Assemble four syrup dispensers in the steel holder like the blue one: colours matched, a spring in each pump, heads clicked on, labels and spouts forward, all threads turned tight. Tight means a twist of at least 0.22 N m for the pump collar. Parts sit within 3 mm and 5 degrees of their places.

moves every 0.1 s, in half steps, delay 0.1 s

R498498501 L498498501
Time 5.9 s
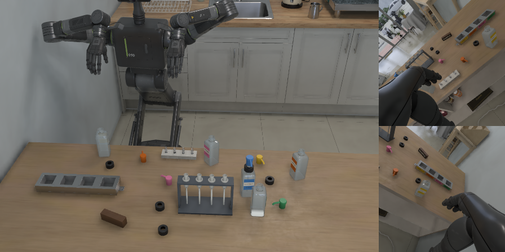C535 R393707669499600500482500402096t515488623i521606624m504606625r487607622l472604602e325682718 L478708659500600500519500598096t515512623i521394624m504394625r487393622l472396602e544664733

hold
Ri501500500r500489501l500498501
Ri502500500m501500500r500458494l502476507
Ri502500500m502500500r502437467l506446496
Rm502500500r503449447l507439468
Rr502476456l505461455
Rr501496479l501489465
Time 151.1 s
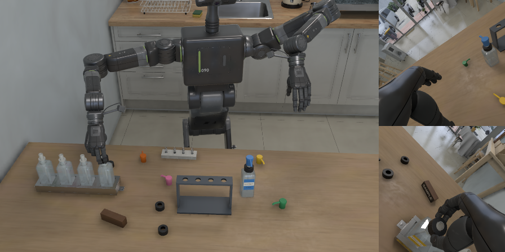C535 R411745545499600501518501402029t516521625i524566626m506566626r490543556l478542551e392695645 L600708584500600500493500600096t515512623i521394624m504394625r487393622l472396602e648647669

R504504501500412500500
R504504501500410500500
R505504502500404500500
R505502502497402499500e551506413
R503502501497406499500t501519495m499491496
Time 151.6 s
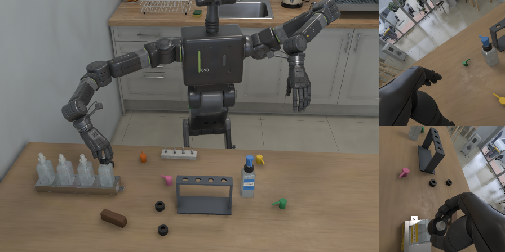C535 R411746545499600501585501447029t516521624i524566626m507566626r490543556l478542551e398698633 L600708584500600500493500600096t515512623i521394624m504394625r487393622l472396602e648647669

R501502502498424501500
R501504504501446502500
R501500504501472502500
R501498504t501517497i498491498m500493498
hold
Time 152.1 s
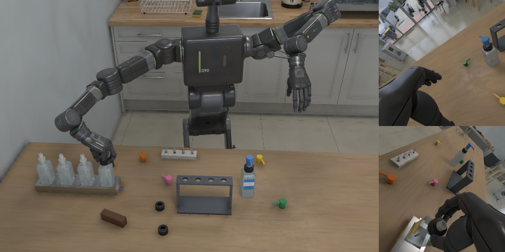C535 R412747545500600499600500495029t516521624i524565625m506565625r490543556l478542551e412697614 L600708583500600500493500600096t515512623i521394624m504394625r487393622l472396602e648647669

Rt500518496
Rm500492497
hold
hold
R500498500500524500500
R500498500501556502500
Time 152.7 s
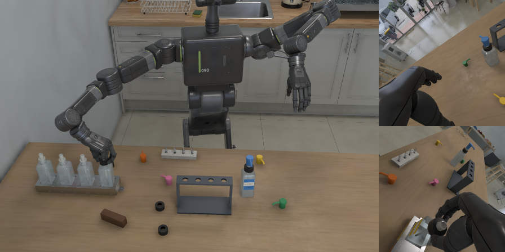C535 R412747545499600499600501493029t516521625i524566626m506566626r490543556l478542551e412697614 L600708583500600500493500600096t515512623i521394624m504394625r487393622l472396602e648647669

R497498503500576500500t501519496i499490497m500491497e427502591
R499498503498588501500
R499498503500596500500t503519496
R501498502500594500500
R500498500498588501500
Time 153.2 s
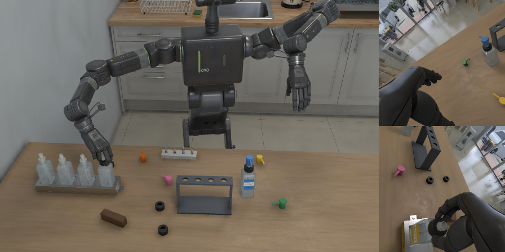C535 R411747545499600501562502421029t514521625i525565626m506566626r490543556l478542551e395697638 L600708584500600500493500600096t515512623i521394624m504394625r487393622l472396602e648647669

R502498499498584501500
R500498500500582500500
R501498502500582500500
R500498500500582500500
R498498501500588500500t505519495
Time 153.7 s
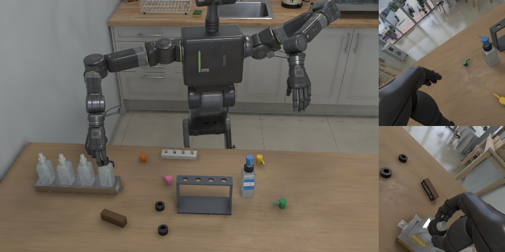C535 R411747545499600501492501400029t514521625i525565626m506566626r490543556l478542551e392695644 L600708584500600500493500600096t515512623i521394624m504394625r487393622l472396602e648647669

R500498500500594500500
R500498500501600502500e522500449
R501498502501608502500
R499498503503614501500
R501498502502614499500
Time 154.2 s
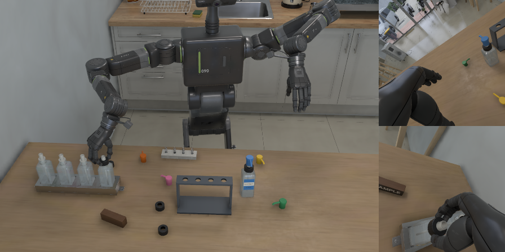C535 R410747545500600500421501438029t515521624i525565626m506566626r490543556l478542551e396696635 L600708584500600500493500600096t515512623i521394624m504394625r487393622l472396602e648647669

R503500503502616499500
R503498503503612501500
R504498505503582501500
R504498505502536499500
hold
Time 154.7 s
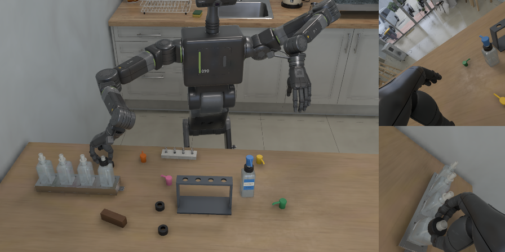C535 R410748545501600500402501522029t515521624i525565626m506566626r490543556l478542551e411699615 L600708583500600500493500600096t515512623i521394624m504394625r487393622l472396602e648647669

R501498504502502499500
hold
hold
R503498501499498498500t502517496m500492497
R503498501499490498500t501508499i499496499m500496499e492490507
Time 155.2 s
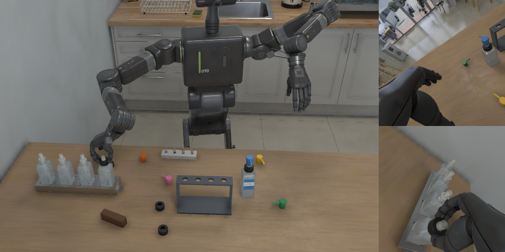C535 R410748545501600501403500522029t515521624i525565626m506566626r490543556l478542551e412699615 L600708584500600500493500600096t515512623i521394624m504394625r487393622l472396602e648647669

R501498502500452500500t500499500i500501500m500501500
R501498502500410500500
R499498503499390498500t499499500i500502500m500502500
R499498503499386498500t499499500i500502500m500502500
R501498502499384498500t500497500i500504500m500504500
